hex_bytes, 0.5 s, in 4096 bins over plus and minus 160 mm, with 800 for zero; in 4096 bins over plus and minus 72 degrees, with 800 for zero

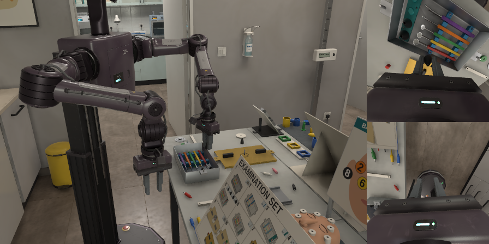R -111 553 796, -4 100 -1, -89 -4 -45, 30. L 93 607 1197, 0 100 -1, -55 1 83, 21. Base. Camera 709, -1 38 93, 100 3 0

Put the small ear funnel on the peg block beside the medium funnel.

806804803800800800BA6CD151D81E8087FEA10FFF800800800
